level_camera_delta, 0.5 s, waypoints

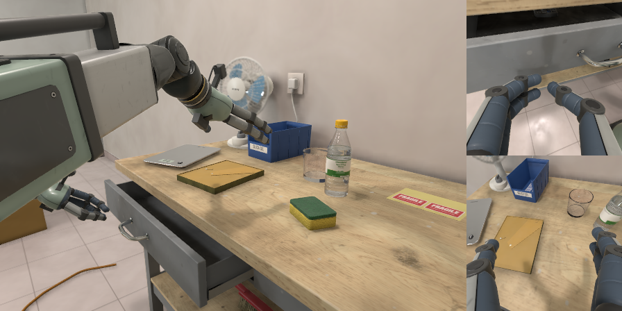R 0 129 664, 42 57 70, 85 0 -52, 126, tips 0 -75 146, 12 74 146, -12 74 147. L -349 359 741, 78 57 25, 31 0 -95, 8, tips 0 13 146, 12 -12 147, -12 -12 147. Camera 399, 0 27 96, 100 1 0

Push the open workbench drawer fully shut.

R500501500t500500500i500499500m500499500 L526504521505499486499t500500500i500500500m500500500
